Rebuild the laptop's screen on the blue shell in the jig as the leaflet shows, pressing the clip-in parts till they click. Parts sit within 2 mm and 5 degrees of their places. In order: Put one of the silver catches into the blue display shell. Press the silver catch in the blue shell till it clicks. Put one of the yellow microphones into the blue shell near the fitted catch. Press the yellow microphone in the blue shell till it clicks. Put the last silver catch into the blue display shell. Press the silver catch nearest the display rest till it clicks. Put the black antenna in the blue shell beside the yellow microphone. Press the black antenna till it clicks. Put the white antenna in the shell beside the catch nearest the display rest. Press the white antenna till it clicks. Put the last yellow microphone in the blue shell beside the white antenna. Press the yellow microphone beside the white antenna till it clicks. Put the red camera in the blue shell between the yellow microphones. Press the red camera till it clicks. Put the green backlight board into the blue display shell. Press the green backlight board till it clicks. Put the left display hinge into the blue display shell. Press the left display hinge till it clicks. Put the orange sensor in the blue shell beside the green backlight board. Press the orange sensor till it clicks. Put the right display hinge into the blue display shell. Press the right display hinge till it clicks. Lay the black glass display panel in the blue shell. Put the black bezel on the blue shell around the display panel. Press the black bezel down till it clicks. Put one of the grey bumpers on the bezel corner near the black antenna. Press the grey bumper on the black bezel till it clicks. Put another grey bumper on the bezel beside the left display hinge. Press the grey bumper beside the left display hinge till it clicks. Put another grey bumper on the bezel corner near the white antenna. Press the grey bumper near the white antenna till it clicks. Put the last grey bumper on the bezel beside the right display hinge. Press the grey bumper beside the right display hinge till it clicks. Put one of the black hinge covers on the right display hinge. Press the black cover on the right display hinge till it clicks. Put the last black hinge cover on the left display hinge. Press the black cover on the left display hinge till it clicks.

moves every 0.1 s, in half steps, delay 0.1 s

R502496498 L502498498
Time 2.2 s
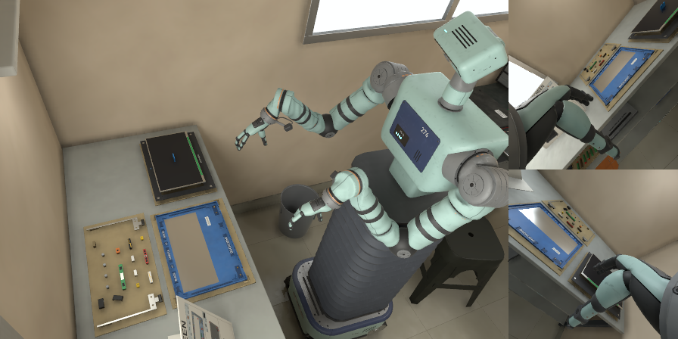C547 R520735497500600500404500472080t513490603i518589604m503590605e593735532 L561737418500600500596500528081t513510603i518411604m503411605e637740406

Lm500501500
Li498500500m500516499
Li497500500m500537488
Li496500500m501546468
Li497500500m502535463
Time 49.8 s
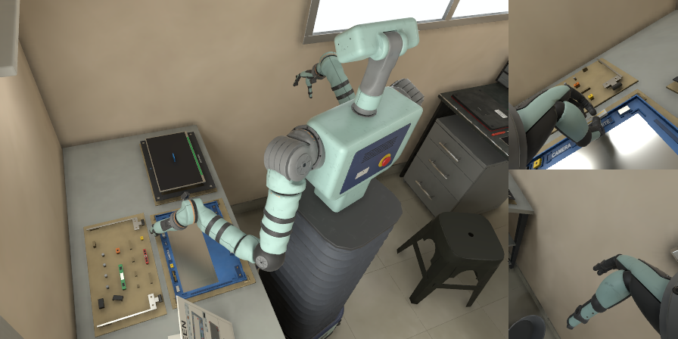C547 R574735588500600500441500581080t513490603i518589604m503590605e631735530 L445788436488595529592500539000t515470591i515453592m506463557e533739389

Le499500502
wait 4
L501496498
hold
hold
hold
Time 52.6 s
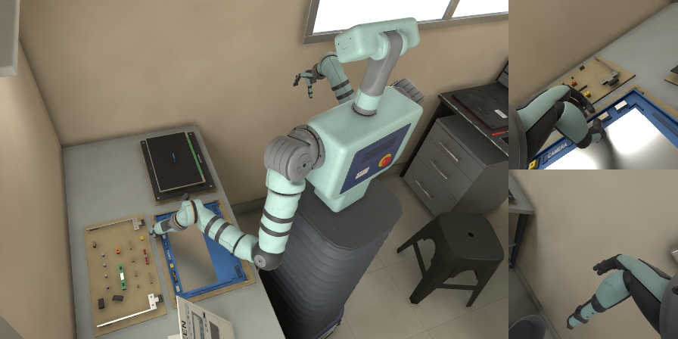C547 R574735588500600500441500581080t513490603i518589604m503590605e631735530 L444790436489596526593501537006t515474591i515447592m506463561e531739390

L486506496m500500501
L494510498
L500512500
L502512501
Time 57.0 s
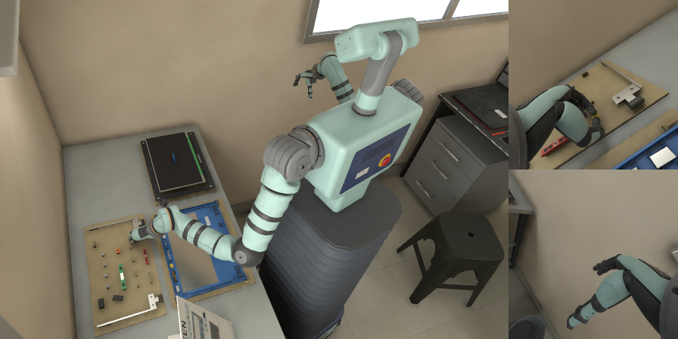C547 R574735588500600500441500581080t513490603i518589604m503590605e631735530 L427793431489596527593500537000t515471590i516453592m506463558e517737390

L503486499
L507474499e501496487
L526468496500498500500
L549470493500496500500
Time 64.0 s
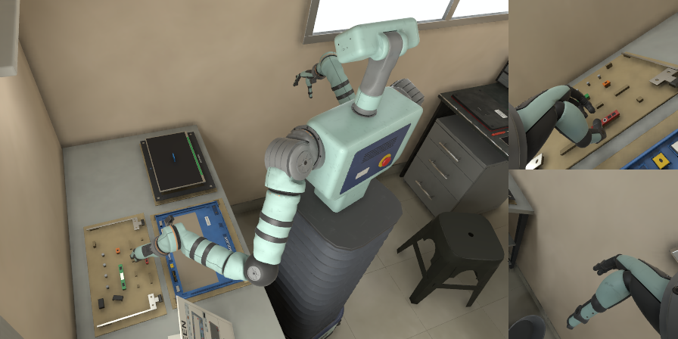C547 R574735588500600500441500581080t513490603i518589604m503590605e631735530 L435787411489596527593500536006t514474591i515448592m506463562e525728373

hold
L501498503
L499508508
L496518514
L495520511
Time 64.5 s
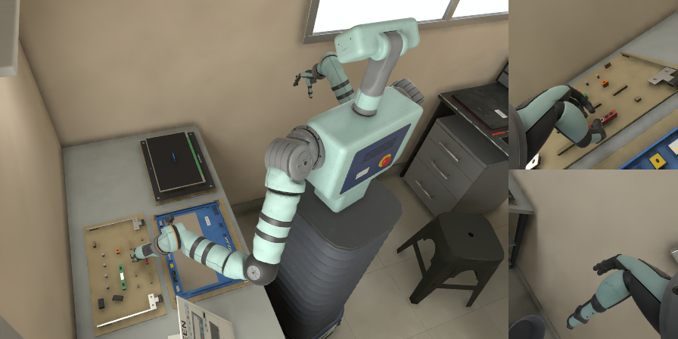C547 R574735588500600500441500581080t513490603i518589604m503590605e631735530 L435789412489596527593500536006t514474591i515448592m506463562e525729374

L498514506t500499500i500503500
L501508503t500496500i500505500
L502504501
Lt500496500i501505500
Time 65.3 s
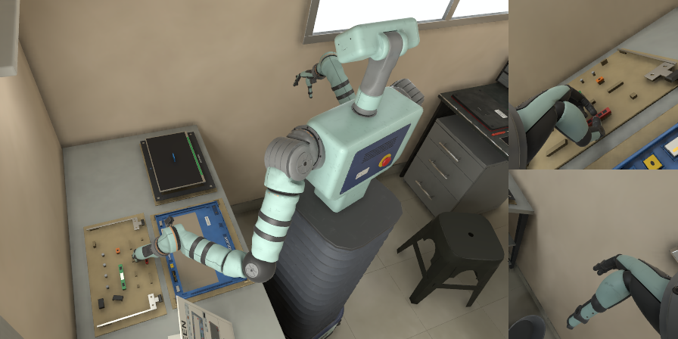C547 R574735588500600500441500581080t513490603i518589604m503590605e631735530 L434792413489596527593500536000t514471590i516453591m506463562e524731376

Lt501496499i501503499
Lm500500497
Lt500497499m500500497
L503496499t500498499i500502499
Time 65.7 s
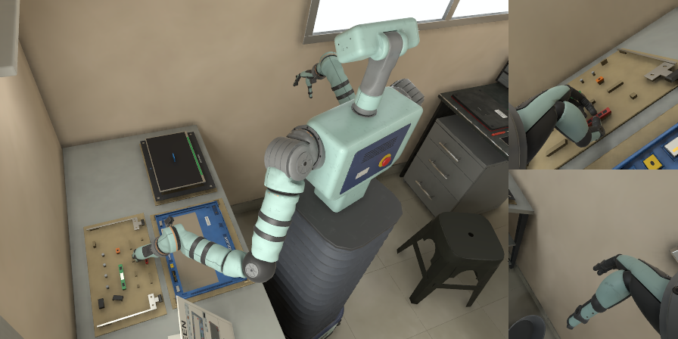C547 R574735588500600500441500581080t513490603i518589604m503590605e631735530 L434792413489596527593500536000t515471591i516454592m506463558e524731376

L504482500
L510468502
L539468506502498501500
L570476510502494501500
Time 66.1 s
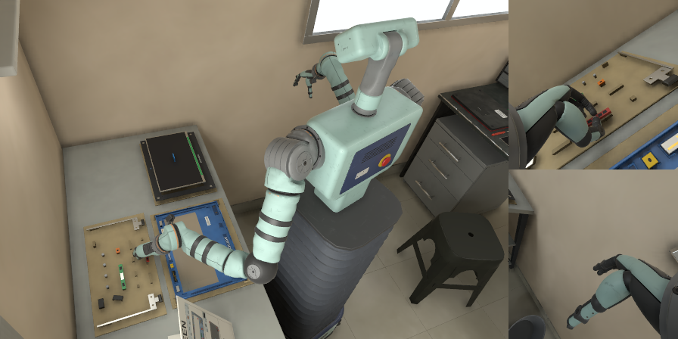C547 R574735588500600500441500581080t513490603i518589604m503590605e631735530 L438788414489595528593500536000t515471591i516454592m506463557e528730375

L577486514502494501500e571504498
L569498512504496502500
L544508508
L520514504t500497499i500503499
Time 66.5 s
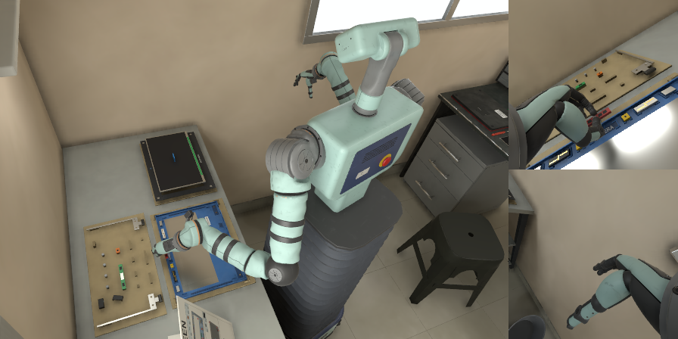C547 R574735588500600500441500581080t513490603i518589604m503590605e631735530 L451787416487595529592501540000t515471591i516454592m506463557e540731375

L506510501
hold
hold
hold
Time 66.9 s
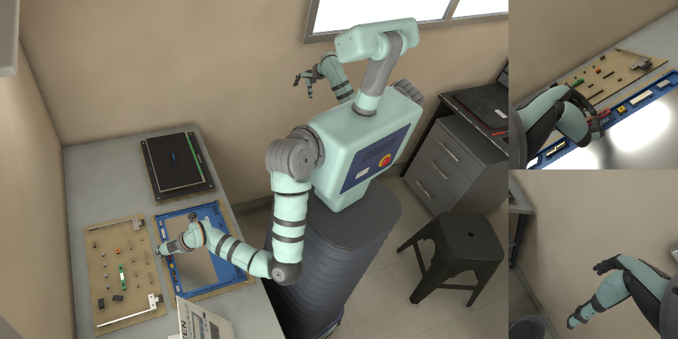C547 R574735588500600500441500581080t513490603i518589604m503590605e631735530 L452789417487595529592500539000t514471591i515454592m506463557e542732376

hold
hold
hold
hold
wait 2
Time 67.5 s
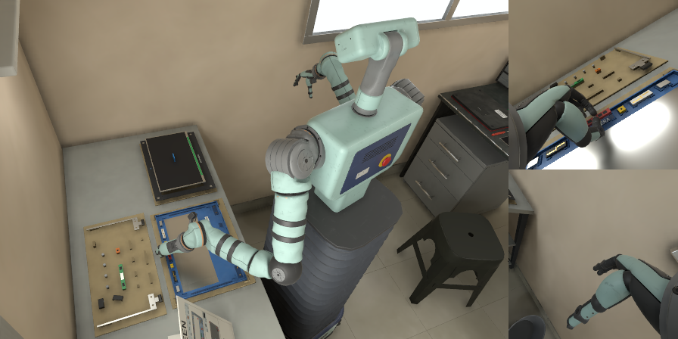C547 R574735588500600500441500581080t513490603i518589604m503590605e631735530 L452789416487595529592500539000t514471591i515454592m506463557e542732376

L501498498
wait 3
L500504500
L500510500
L500510500500502500500
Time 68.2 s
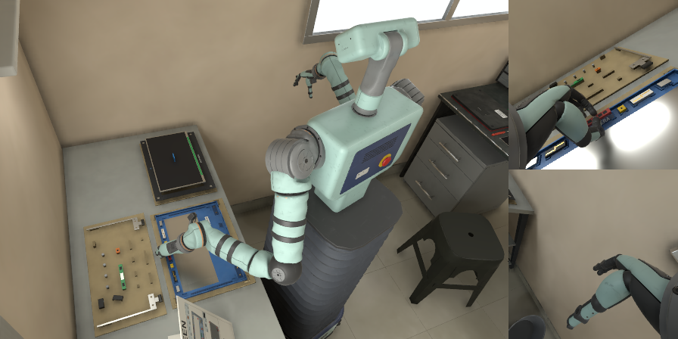C547 R574735588500600500441500581080t513490603i518589604m503590605e631735530 L452790416487595529592500539000t514471591i515454592m506463557e542732376

L502506501t501498499i501502499
L502502501t500499500i500501500
L500502500t500501500i500499500
Lt500502500
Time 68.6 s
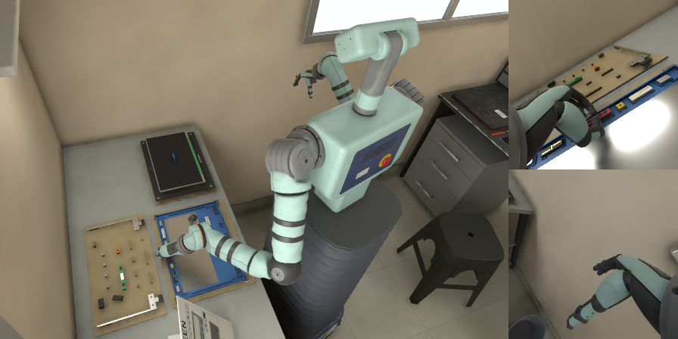C547 R574735588500600500441500581080t513490603i518589604m503590605e631735530 L452792416487595529592500539000t514471591i516454592m506463557e542732376

Lt500503500i500497500
Lt500504500i499494500m500500501
Lt500501500m500500503
Lm500500503
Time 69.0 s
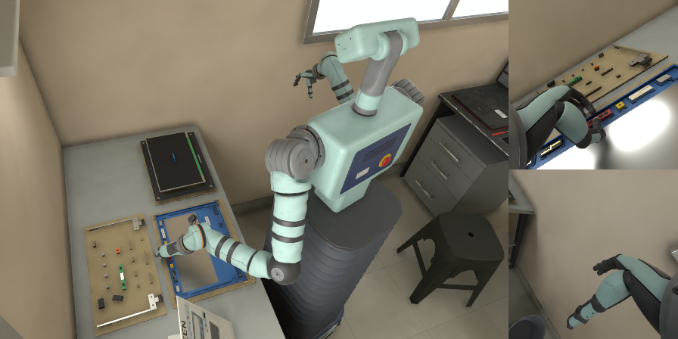C547 R574735588500600500441500581080t513490603i518589604m503590605e631735530 L452792416487595529592500539006t514474591i515449592m506463557e542732376

hold
L502496501
L500490500
L496484498m500500501
L489488495498504499500m500500502
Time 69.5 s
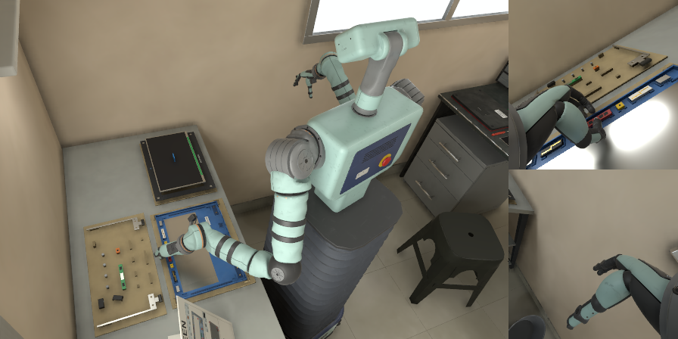C547 R574735588500600500441500581080t513490603i518589604m503590605e631735530 L452791416487595529592500539006t514474591i515447592m506463560e542732376

L483496495496506498500
L488504497496504498500
L496510500
L500514500
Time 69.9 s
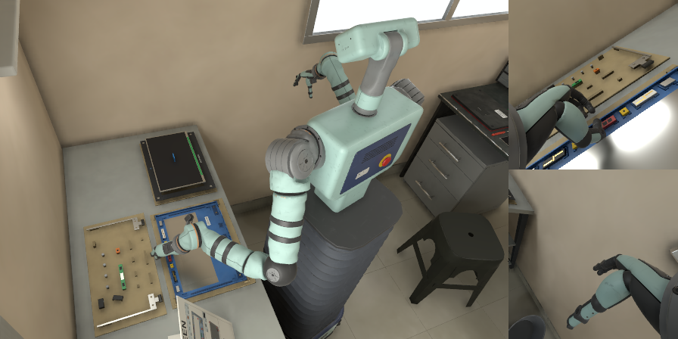C547 R574735588500600500441500581080t513490603i518589604m503590605e631735530 L450791416489595528593500536006t514474591i515447592m506463562e538731375

L503514499m499500501
L503514499
L500516500
Lt499502502
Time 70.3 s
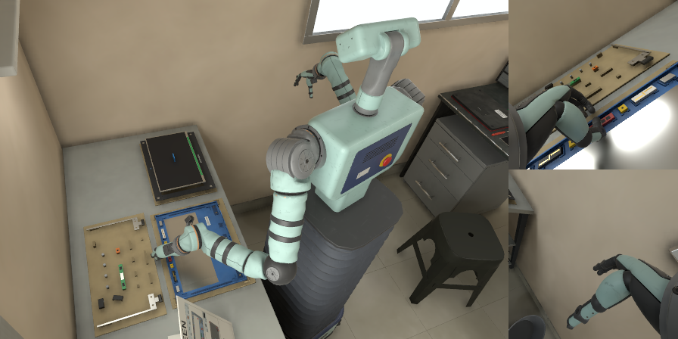C547 R575735588500600500441500581080t513490603i518589604m503590605e631735530 L450793416489595528593500536004t516472588i515447592m505463562e538732376

L496514498
Lt498503504
Lt498503504
L496510498t498503505
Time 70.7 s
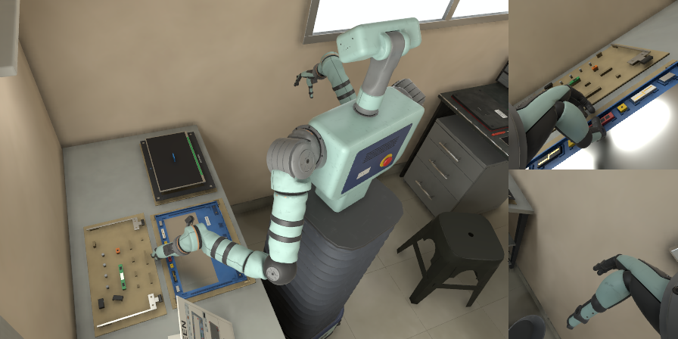C547 R575735588500600500441500581080t513490603i518589604m503590605e631735530 L450793416489595528593500536004t516472588i515447592m505463562e538732376

L496498498t497504505
L495484496t497506505i500499499
L477468482e484484478
L458460467t500502501e464474467
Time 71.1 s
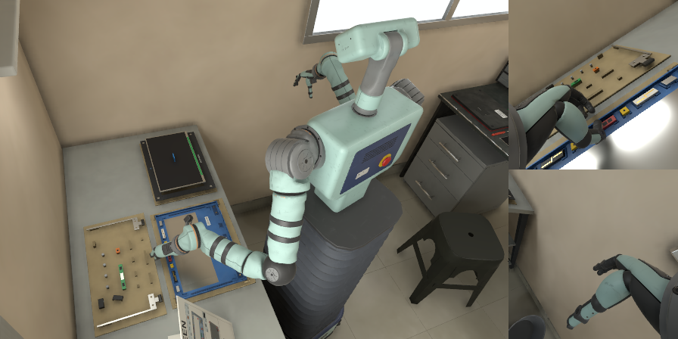C547 R574735588500600500441500581080t513490603i518589604m503590605e631735530 L449791415490596528593500536009t513476592i515447592m505463562e538731375

L441472450t501499498e448472469
L428490440e439470476
L422498438t501498498e434470482
L426498440e436468486
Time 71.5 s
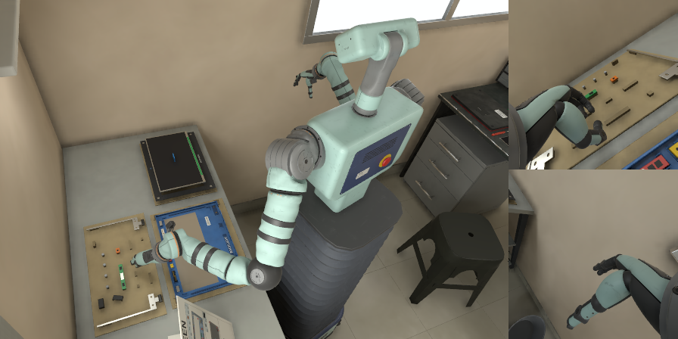C547 R574735588500600500441500581080t513490603i518589604m503590605e631735530 L434787404489595528593500536009t514476591i515446591m505463562e527725369

L437498449
L449496461
L466496472
L481496483
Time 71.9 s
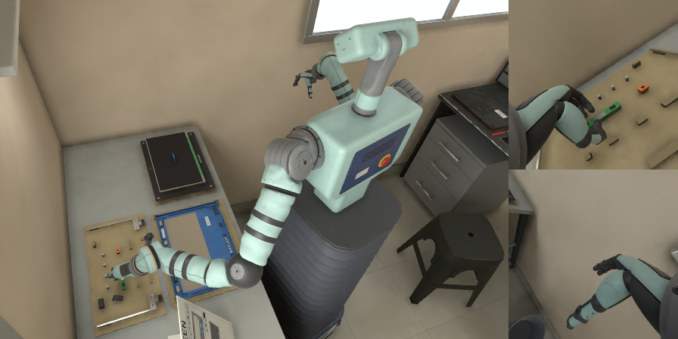C547 R574735588500600500441500581080t513490603i518589604m503590605e631735530 L421787393490595528593500536008t514475591i515446591m505463562e514719367

L492496492
L499496497
hold
hold
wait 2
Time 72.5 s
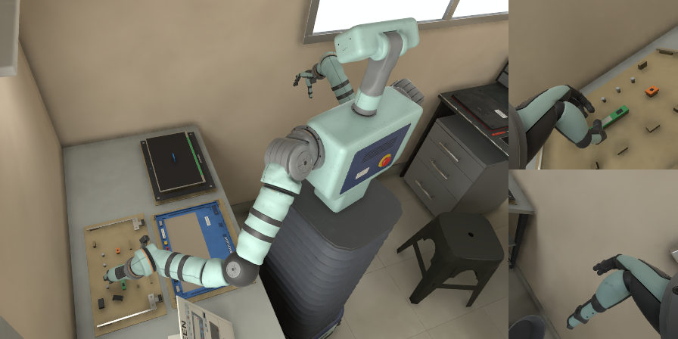C547 R574735588500600500441500581080t513490603i518589604m503590605e631735530 L419787392489596528593500536008t514475591i515446591m505463562e511718367

L504496502
hold
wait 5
L500506509
L500518515
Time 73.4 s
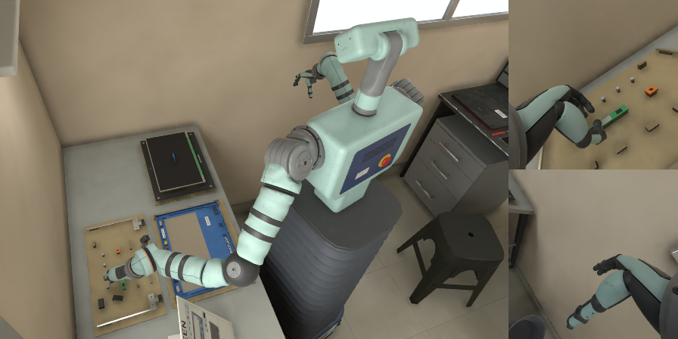C547 R574735588500600500441500581080t513490603i518589604m503590605e631735530 L419787392489596528593500536008t514475591i515446591m505463562e511719367

L499520513
L501514507t500498500i500502500
L501508503t500496500i500504501
L502504501i500504501
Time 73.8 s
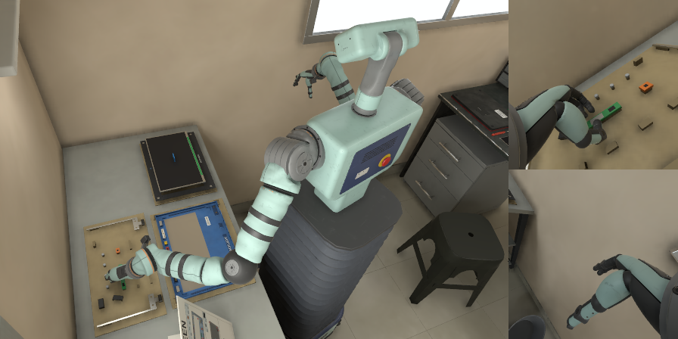C547 R574735588500600500441500581080t513490603i518589604m503590605e631735530 L419792394489596528593500536007t514475591i515447591m505463562e511721370

Lt500497500i500505500
Li501506500
Lt500503500i501506500
Lt500500499i500502498
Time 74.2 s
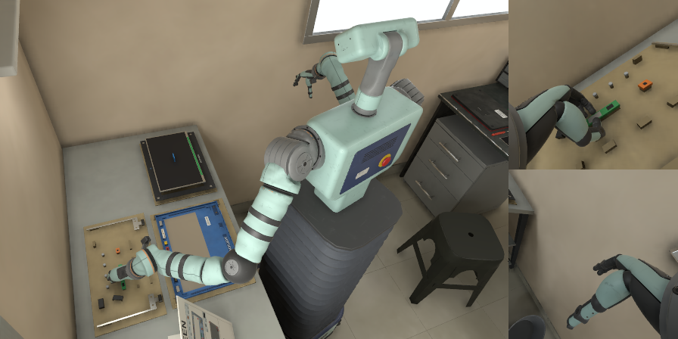C547 R574735588500600500441500581080t513490603i518589604m503590605e631735530 L419792394489596528593500536002t514472591i515451593m505463562e511721370

Lt500497498i500502497m500500497
Lt501496498
Lt501495498i501503499
Lm500500497
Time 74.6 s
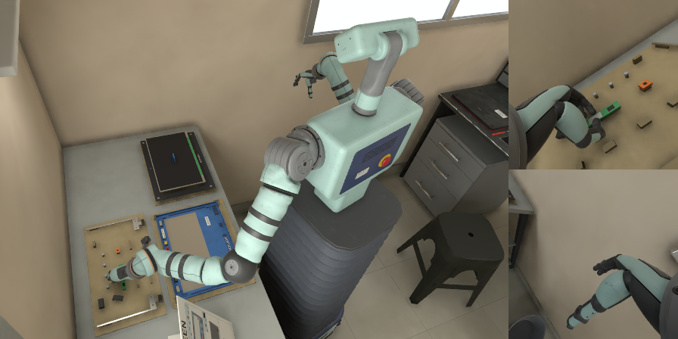C547 R574735588500600500441500581080t513490603i518589604m503590605e631735530 L419793394489596528593500536003t515473590i515452591m505463560e511721370

L502492501
L504480500m500500497
L512468503
L540468517
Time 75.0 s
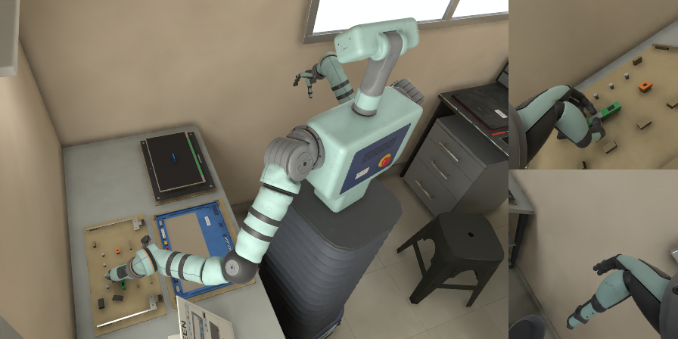C547 R574735588500600500441500581080t513490603i518589604m503590605e631735530 L419790394489596527593500536002t515472590i516452592m505463557e512720369

L572474529
L593484538502500501500
L600492541e586518498
L601496544e587518505
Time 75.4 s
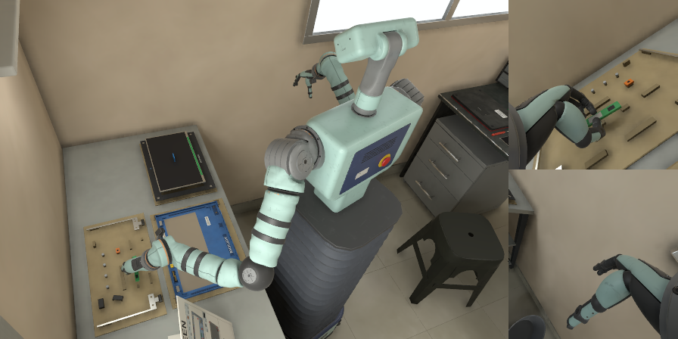C547 R574735588500600500441500581080t513490603i518589604m503590605e631735530 L435786401489595528593500536002t515472590i516452592m505463556e529724367

L601498544e588516512
L601500544502498501500e591514517
L601500544
L602500542e582496516
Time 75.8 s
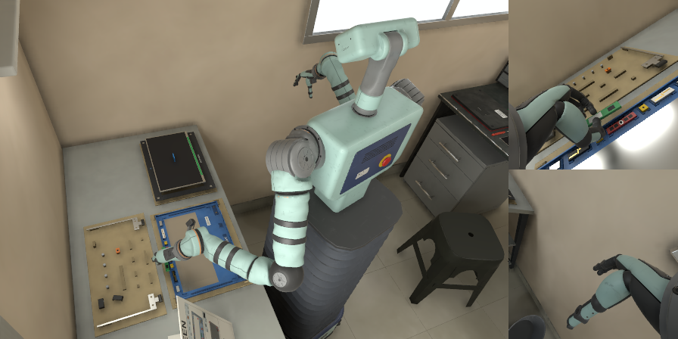C547 R574735588500600500441500581080t513490603i518589604m503590605e631735530 L455786409488595528593501537002t515472590i516452592m505463556e544727369

L599498543e564480497
L599498543e549472486
L600500541e543472486
L598500540503500499500e535472485
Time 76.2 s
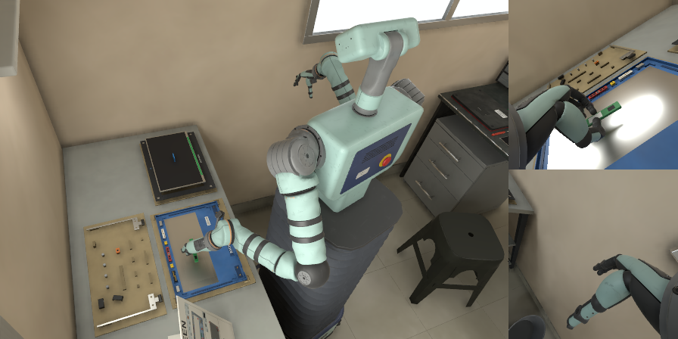C547 R574735588500600500441500581080t513490603i518589604m503590605e631735530 L477786418487595528593501537002t515472590i516452592m505463556e560724370

L594500539e526474485
L583502534e514478487
L567506527501500498500e506486492
L540512517e501496498
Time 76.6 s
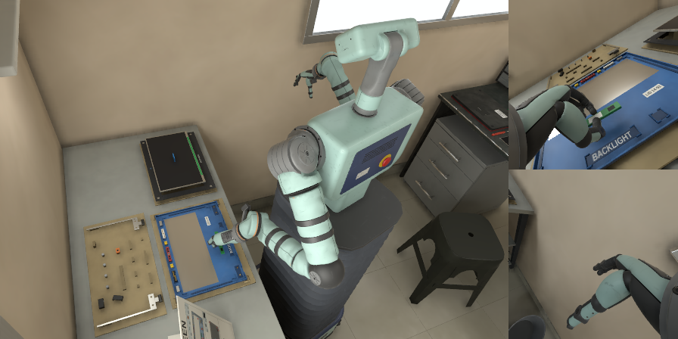C547 R574735588500600500441500581080t513490603i518589604m503590605e631735530 L499786427487595529593501538002t515472590i516452592m505463556e567718368

L518516508e499502502
L506510502
L502504501
hold
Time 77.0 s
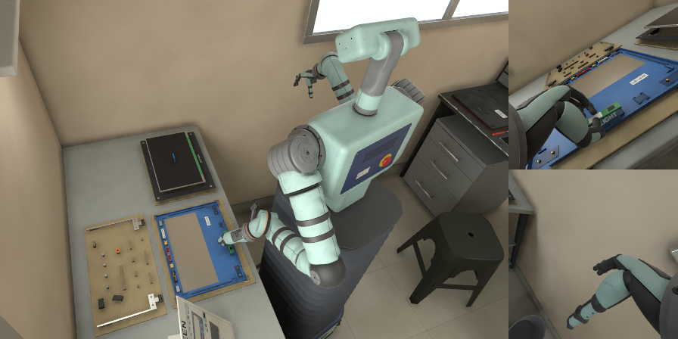C547 R574735588500600500441500581080t513490603i518589604m503590605e631735530 L503789429488595529593501538002t515472590i516452592m505463556e567718368

hold
hold
hold
L496498498
hold
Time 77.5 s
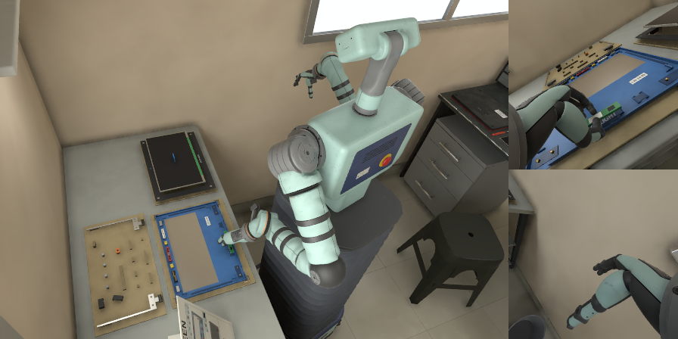C547 R574735588500600500441500581080t513490603i518589604m503590605e631735530 L503789429488595529593500538002t515472590i516452592m505463556e567718368

hold
L498498499
hold
hold
L500498500
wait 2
L501504498504498502500
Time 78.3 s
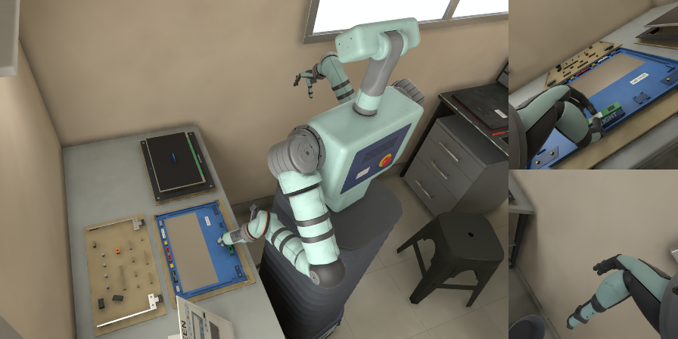C547 R574735588500600500441500581080t513490603i518589604m503590605e631735530 L503789429488595529593500538002t515472590i516452592m505463556e567718368

L503512497507498503500
L503512499506500502500
L502506501t501497499
L500504500t500499500i500501500
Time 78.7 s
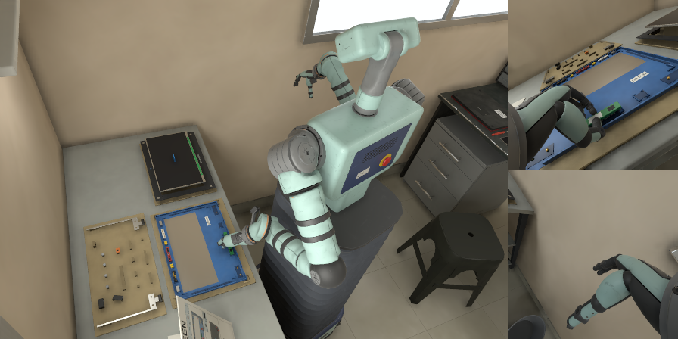C547 R574735588500600500441500581080t513490603i518589604m503590605e631735530 L503792429486594532592501538002t515472590i516452592m505463556e567718368

Lt500501500i500499500
L500500500i500498500
Lt500503500i500497500
Lt500504500i499494500m500500503
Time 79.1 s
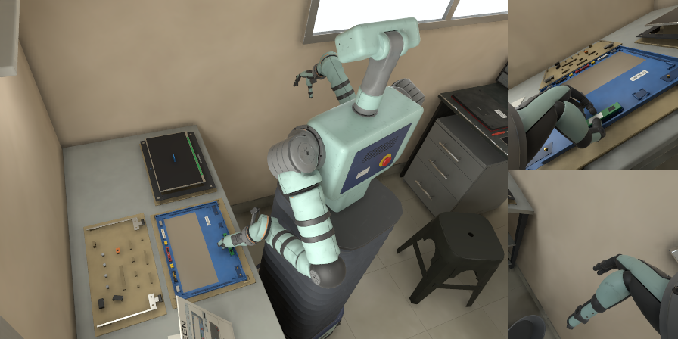C547 R574735588500600500441500581080t513490603i518589604m503590605e631735530 L503792429486594532592501538003t515473590i516451592m505463556e567718368

Lt500503500
hold
Lt500502501
L500496500
L502488501
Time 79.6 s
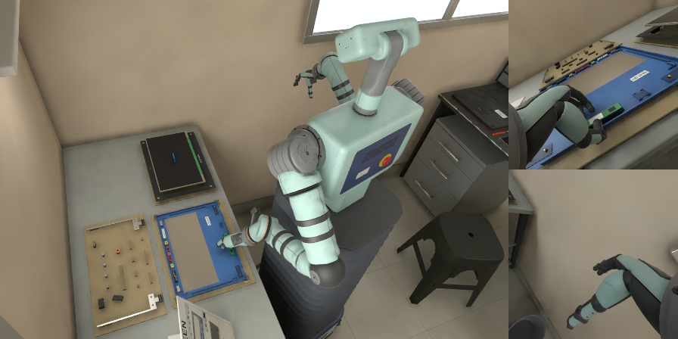C547 R574735588500600500441500581080t513490603i518589604m503590605e631735530 L503792429486594532592500538008t515475590i515445592m505463559e567718368

L506480502
L516486509494502498500t500499500m500500501e492498492
L522498514489504495500m500500502e483506495
L514506508491504496500m500500503e487508501
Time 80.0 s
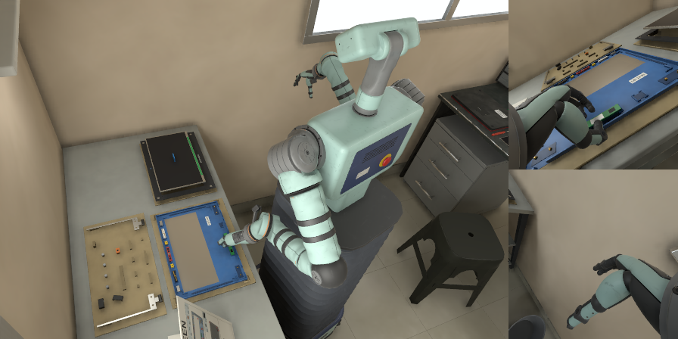C547 R574735588500600500441500581080t513490603i518589604m503590605e631735530 L506790430488595530593501537009t515476591i515445592m505463559e566718367

L505510504e493506501
L500514500
L500514500
L500514500
